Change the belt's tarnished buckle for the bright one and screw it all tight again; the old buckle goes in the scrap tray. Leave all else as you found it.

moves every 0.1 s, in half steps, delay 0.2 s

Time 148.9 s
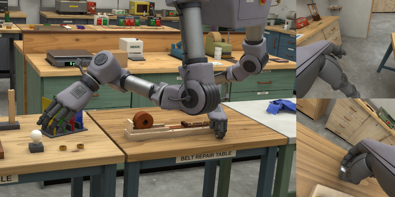C516 R590670734500600500526500403019t514528625i522561626m505562626r489540566l473538560e610578697 L438612582456587522544500590096t515512623i526395624m505394625r484394622l460398603e541582554

Rt501514498i500497499m500495499r500500497l500500497
Ri500496499
R498500498t501511497i500495498m500495498r500500497l500500497
R500484498t501510497r500500497l500500498
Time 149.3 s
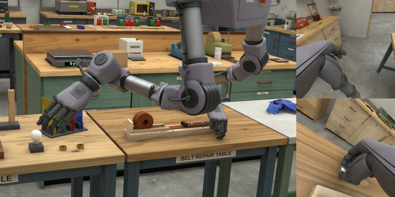C516 R590670734500600500526500403017t515529625i522561626m505562626r489540564l473538558e610579697 L438612582456587522544500590096t515512623i526395624m505394625r484394622l460398603e541582554

R498460500500498500500r500500497l500500498
R494432509500496500500
R486418520500492500500r500501497l500501498
R465440545500484500500
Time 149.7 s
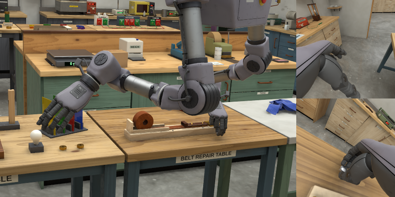C516 R589665734500600500527500404017t515530625i522561625m505562625r489540561l473538555e613578697 L438612582456587522545500590096t515512623i526395624m505394625r484394622l460398603e541582554

R445470567498478500500
R429490579498476500500r500501498l500501498
R436498574500476500500
R456512553500480500500
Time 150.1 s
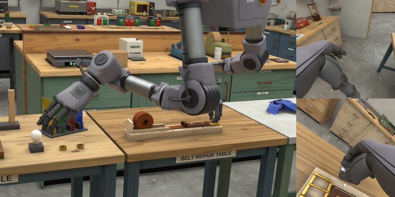C516 R581654744500600500538500407017t515530625i522561625m505562625r488541558l473539553e611576702 L438612582456587521544500590096t515512623i526395624m505394625r484394622l460398603e541582554

R477524528500488498500
R490520510502494498500
hold
hold
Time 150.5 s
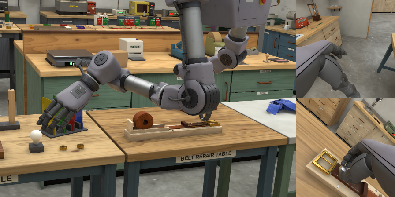C516 R573657753500600499548499412017t515530625i522561625m505562625r488542557l472539552e590576709 L438612582456587521544500590096t515512623i526395624m505394625r484394622l460398603e541582554

R502500500500500500500
hold
hold
R500504498
R500508498
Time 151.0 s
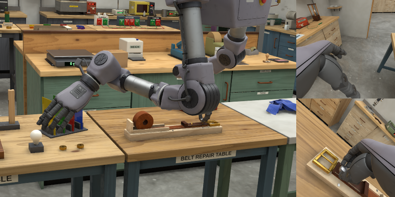C516 R573658753500600500549500413017t515530625i522561625m505562625r488542557l472539552e589576709 L438612582456587521544500590096t515512623i526395624m505394625r484394622l460398603e541582554

R500510498m500494498r500501499l500501499
R500510500
hold
hold
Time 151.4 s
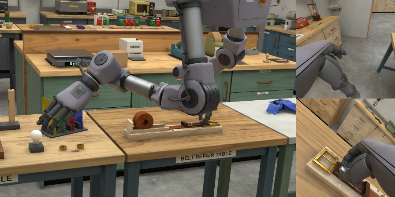C516 R573659753500600500549500413017t515530625i522561625m505562625r488542556l472540551e588576709 L438612582456587521544500590096t515512623i526395624m505394625r484394622l460398603e541582554

hold
R500502498500526500500t501511497m500493497
R500502498500556500500t501514496i500493498m500492496
R500500498500586500500
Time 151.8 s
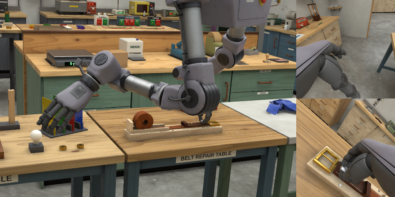C516 R573659753500600500548500412017t515530625i522561625m505561625r488543556l472540551e587576709 L438612582456587521544500590096t515512623i526395624m505394625r484394622l460398603e541582554

R500500498500602500500
R500500498500612502500
R500500498500616502500
R500500498500616502500
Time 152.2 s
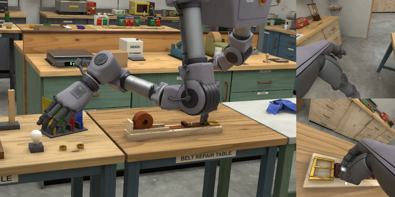C516 R573660753501600501489501401016t514530624i522561625m505561625r488543556l472540551e596573713 L438612582456587522545500590096t515512623i526395624m505394625r484394622l460398603e541582554

R498502498500614502500
R498502500500616502500
R498500500500616502500
R498500500502610502500
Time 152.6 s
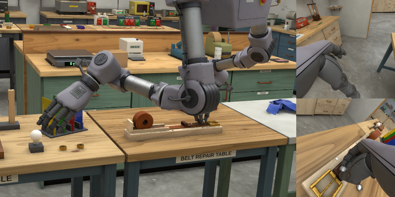C516 R573660752501600500420501440016t513530624i522561625m505561625r488543556l472540551e619569710 L438612582456587522545500590096t515512623i526395624m505394625r484394622l460398603e541582554

R500502498502602502500
R500502498502594502500
R500502498502586502500
R498502500502582502500
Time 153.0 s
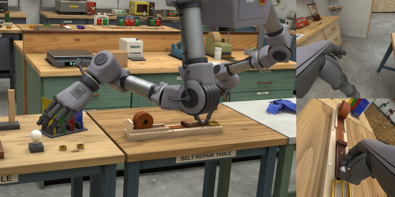C516 R573660752501600499401501511016t514530624i522561625m505561625r488543556l472540551e636565701 L438612582456587522545500590096t515512623i526395624m505394625r484394622l460398603e541582554

R498502500502578500500t503514496
R498500500502580500500
R498500500502580500500
R498502500502586500500
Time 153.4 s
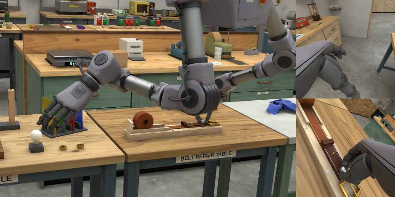C516 R573660753500600499422501563016t514530624i522560625m505561625r488543556l472540551e637570686 L438612582456587521544500590096t515512623i526395624m505394625r484394622l460398603e541582554

R498502502502594500500
R498502502502602498500
R498502502502610498500
R498500502502614498500
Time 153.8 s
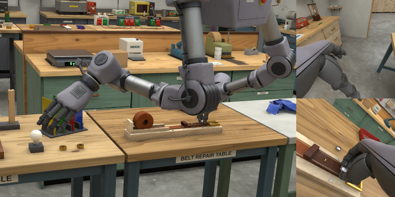C516 R573660753499600499474501596016t514530624i522561625m505561625r488543556l472540551e630576675 L438612582456587521544500590096t515512623i526395624m505394625r484394622l460398603e541582554

R500500502500616500500
R500502500500616498500
R500502500500614498500
R500500500500616498500
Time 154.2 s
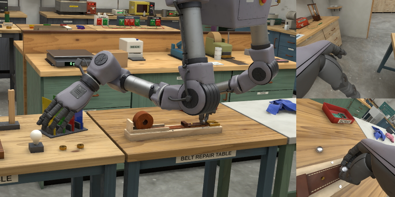C516 R573660753499600500551501586016t514530624i522560625m505561625r488543556l472540551e614583673 L438612582456587521544500590096t515512623i526395624m505394625r484394622l460398603e541582554

R500500500498614498500
R500502500498616498500
R500502498498614500500
R502500498498602500500
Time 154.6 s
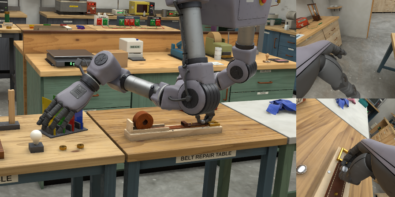C516 R573660753499600501597501523016t514530624i522561625m505561625r488543556l472540551e596585683 L438612582456587521544500590096t515512623i526395624m505394625r484394622l460398603e541582554

R500500498498584500500
R500500498498558498500
R500500498498528500500
hold
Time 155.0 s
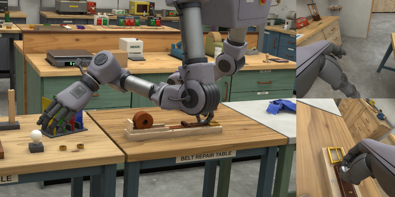C516 R573660753500600501591501458016t514530624i522561625m505561625r488543556l472540551e587581697 L438612582456587522545500590096t515512623i526395624m505394625r484394622l460398603e541582554

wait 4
R500502498
hold
hold
R500500498t502510498i500496499m500494498
R500498498t501503500i500499500m500498500
